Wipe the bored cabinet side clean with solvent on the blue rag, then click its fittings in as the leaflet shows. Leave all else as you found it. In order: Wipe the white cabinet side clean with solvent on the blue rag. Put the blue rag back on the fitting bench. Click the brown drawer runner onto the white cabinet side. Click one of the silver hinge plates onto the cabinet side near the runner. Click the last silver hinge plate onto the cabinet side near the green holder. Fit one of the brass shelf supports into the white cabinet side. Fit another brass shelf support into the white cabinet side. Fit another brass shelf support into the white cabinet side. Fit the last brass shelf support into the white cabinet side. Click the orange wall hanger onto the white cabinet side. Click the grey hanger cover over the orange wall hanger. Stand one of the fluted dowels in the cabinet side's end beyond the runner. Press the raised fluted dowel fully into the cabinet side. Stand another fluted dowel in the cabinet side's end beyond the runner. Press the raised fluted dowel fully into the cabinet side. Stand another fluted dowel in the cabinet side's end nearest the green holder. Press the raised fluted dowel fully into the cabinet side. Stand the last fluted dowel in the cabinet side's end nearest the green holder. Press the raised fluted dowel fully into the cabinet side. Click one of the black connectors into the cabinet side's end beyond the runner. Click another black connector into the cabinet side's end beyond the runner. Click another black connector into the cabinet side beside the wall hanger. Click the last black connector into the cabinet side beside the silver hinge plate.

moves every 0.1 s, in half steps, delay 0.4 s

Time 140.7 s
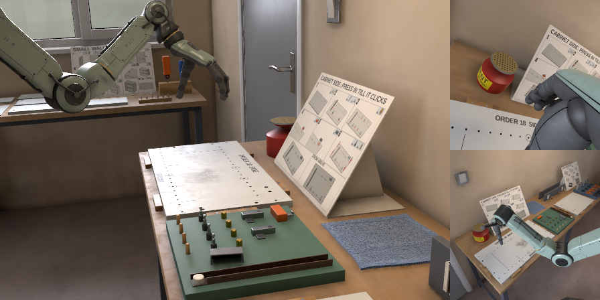C517 R483569625500600500598500480115t519487648i527625649m505626650r484626645e397557579

hold
B503500496
B512500487
B524499475
R508504494 B535499464
B544498456
B550498449
B553497446
R499498498 B554497444
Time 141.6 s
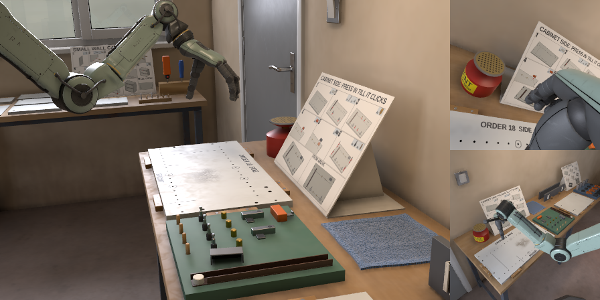C517 R494569615501600500597499474115t519487648i527625649m505626650r484626645e404557575

B552498448
B547498453
B539498459
B529499469
B518499483
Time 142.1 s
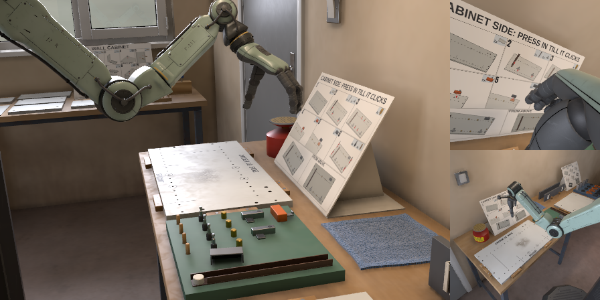C517 R534569569500600500589500455115t519487648i527625649m505626650r484626645e436557550

R493496507 B507500493
R496498508
hold
hold
hold
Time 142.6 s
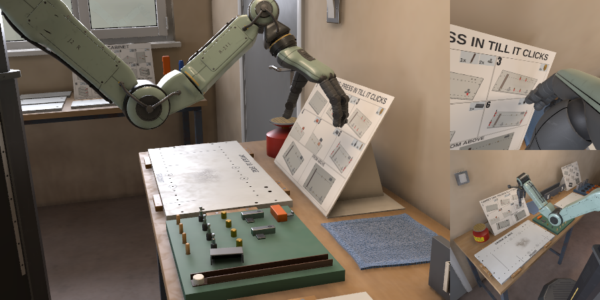C517 R553569540500600501583501445115t519487648i527625649m505626650r484626645e455557530

R502510477500494500500t500502501i500498501m500498500r500498500
R500520454499488498500t500505501i500495501m500494500r500494500
R499530431498484497500t500508501i500492501m500491500r500491500
R501536412498480494500t500510500i500491500m500490500r500490500
R503540404498480494500t500510500i500490500m500490500r500490500
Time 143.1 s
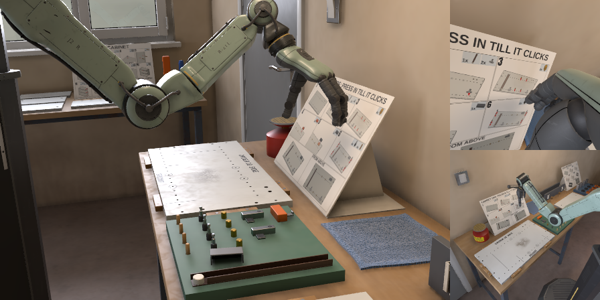C517 R552570540500600500584500445115t519487648i527625649m505626650r484626645e455557530

R501540405498478494500t500510500i500490500m500490500r500490500
R502538407498478494500t500510500i500490500m500489500r500490500
R503540408499480496500t500511500i500490500m500489500r500489500
R512542410498480497500t500512500i500490500m500489500r500489500
R522546411498480497500t500505500i500495500m500494500r500495500
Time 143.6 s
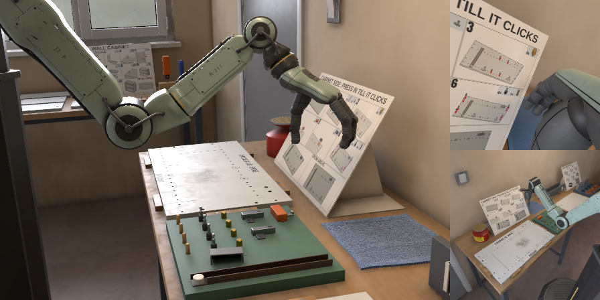C517 R553579518504600498592496461091t520501649i527611650m505612650r484612645e448565517

R534546419500484500500t500507500i500496500r500495500
R548546429501488502500t500499500i500499500m500499500r500499500
R560542450501494502500t500502500i500496500m500496500r500496500
R565538468501498504500t500504500m500498500
R563536479501498504500t500501500i500499500r500499500
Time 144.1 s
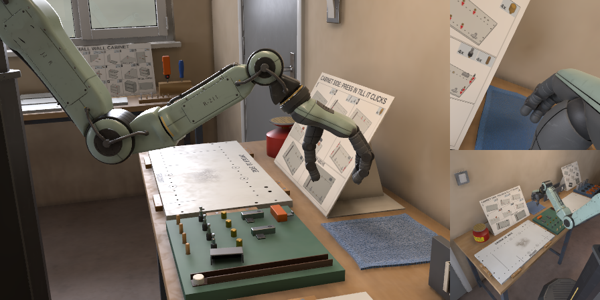C517 R557591493507600498598493481063t520515649i527597650m505597650r484598645e443569504

R555538485499500503500t500501500i500498500m500499500r500499500
R545540489499502503500t500512499i500492499m500495499
R540542492499500503500t500501500i500499500m500499500
R528546495
R516544502i500504500
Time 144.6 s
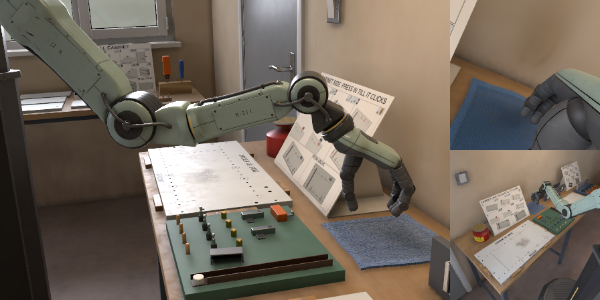C517 R573603482502600500599498486057t520518649i527594650m505595650r484594645e456558496

R506524506
R502504503
hold
hold
R501502502
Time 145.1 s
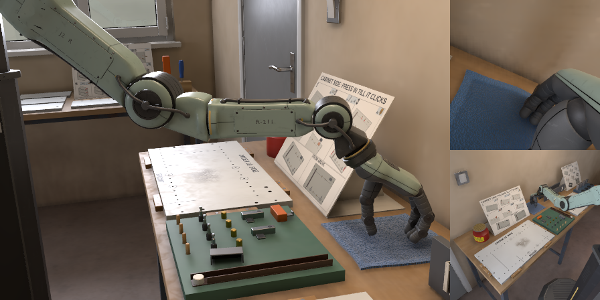C517 R581615480499600500599501486054t520520649i527593650m505593650r484594645e466548494

R501506502
R500508500
R498510501
R500512500
R500512500
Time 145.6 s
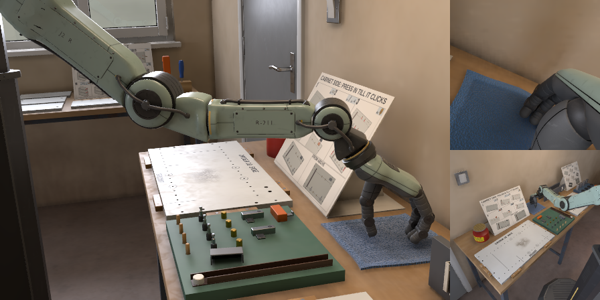C517 R581615480500600500599500486055t520519649i527593650m505593650r484594645e466548494

R498512501
R500500500
hold
hold
hold
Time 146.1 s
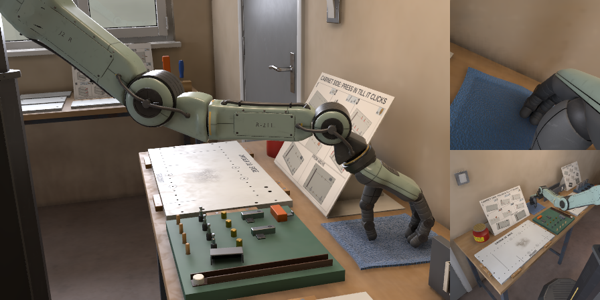C517 R582617480501600500599499486055t519519649i527593650m505593650r484594645e467548494

hold
hold
Rt500502500m500499500r500499500
R498502501t500506500i500496500m500496500r500495500
R497504499i500495500m500495500
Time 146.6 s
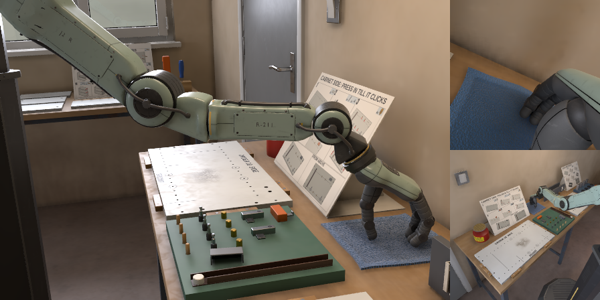C517 R582617480500600500599500486055t519519649i527593650m505593650r484594645e467548494

Rt500505500m500495500r500495500
R500504500t500504500i500495500m500495500r500495500
R500506500t500504500i500495500m500495500r500495500
Rt500504500m500495500r500495500
Rt500505500i500495500m500495500r500495500
Rt500505500i500495500m500495500r500495500
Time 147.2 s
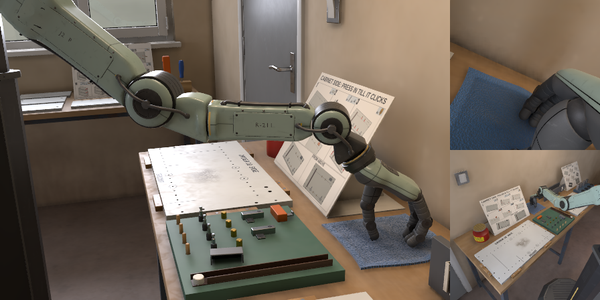C517 R581617480500600500599500486045t520524649i527589650m505588650r484588646e467548494

R500504500t500506500i500495500m500495500r500495500
Rt500506500i500495500m500495500r500495500
Rt500506499i500495500m500495500r500495500
Rt500506499i500495500m500495500r500495500
Rt500506500i500495500m500495500r500495500
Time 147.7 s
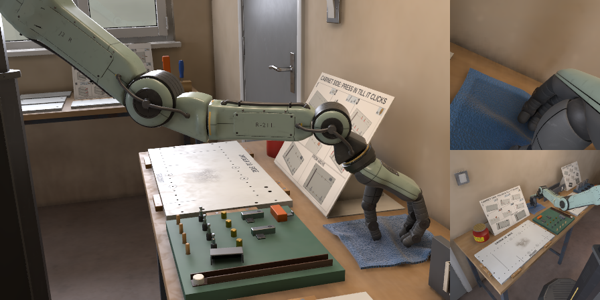C517 R581617480500600500599500486033t519529649i527581650m505581650r484580646e467548494

Ri500495500m500495500r500495500
R498506501t500504500i500495500m500495500r500495500
Rt500506500i500494500m500495500r500495500
Rt500506500i500494500m500495500r500495500
Rt500506500i500494500m500495500r500495500
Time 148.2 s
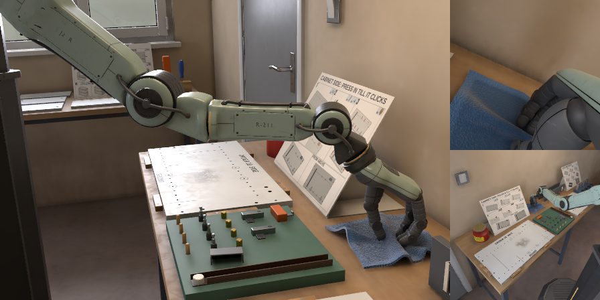C517 R582617480500600500599500486018t519537649i527574650m505573650r484572646e467548494

R499506498t500506500i500494500m500495500r500495500
Rt500507500i500493500m500495500r500494500
Rt500508499i500492499m500495500
R497506499t500503499m500494500
Rt501516495i500490497m500496498
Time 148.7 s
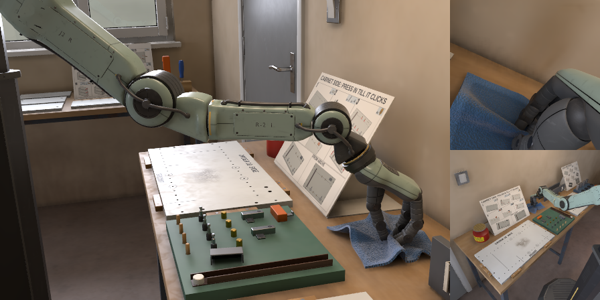C517 R582617480500600500599500486004t519543649i527567651m505566650r484564646e467548495

R498506501t503531489i499483493m501492495
Rt505542482i498477490m501490494
Rt505542482
R500504500
Rt504540482
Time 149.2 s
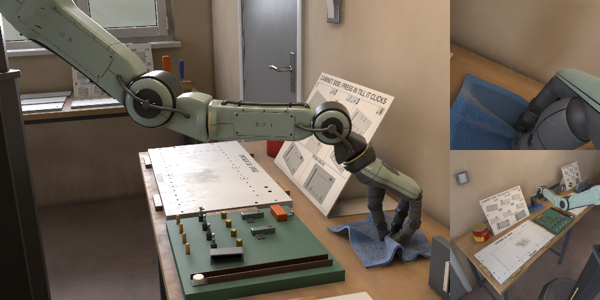C517 R581617480500600500599500486000t519542650i528563651m505561650r484559646e467548494

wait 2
R498478501
R495452503
R493428504501502497500
R489412505500502493500
R482404502498500489500
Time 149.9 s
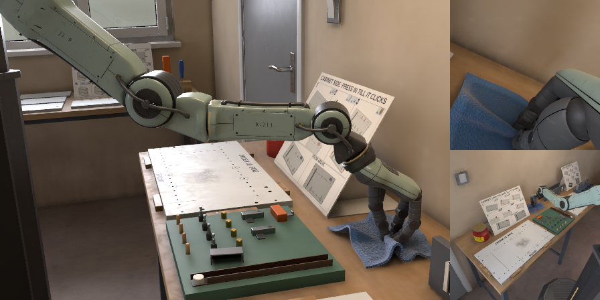C517 R581616480500600500599500486000t520545650i528564651m505562650r484559646e467548494

R479404502498498487500
R469416511499496488500
R454432521499494488500
R443444534498494487500i497475489
R429454545499492488500
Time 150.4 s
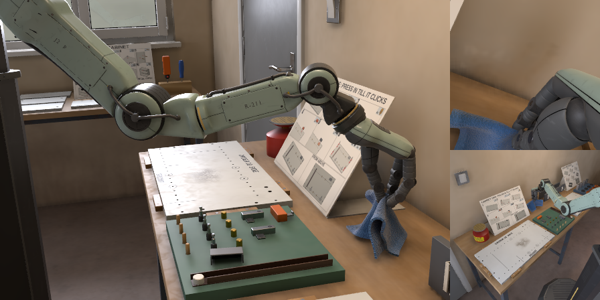C517 R578594481507600499599493485000t520546650i529564651m505562650r484559646e461554496

R421464554500488490500
R417472556499488491500
R418476560499488491500
R423478569502486492500
R431480576501486494500
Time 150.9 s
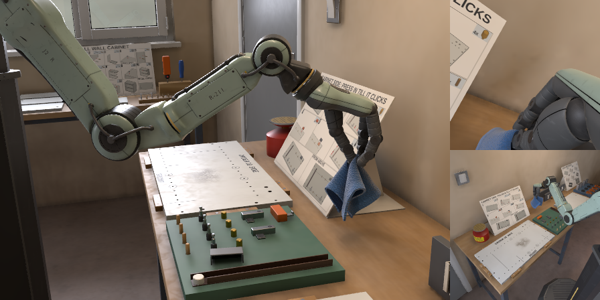C517 R563577490520598499598480491000t519546650i528564651m505562650r484559646e447565499

R441482581499488496500
R451484589501488497500
R463488595502486499500
R471490600502486499500
R476490601503488501500
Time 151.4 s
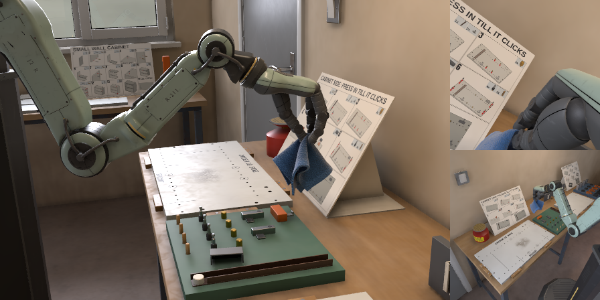C517 R542571508529596501596471503000t520546650i527564651m505561650r484559646e428576505

R478492599501488502500
R479492601500488500500
R479492601500488500500
R479492601501486502500
R481492600503488501500
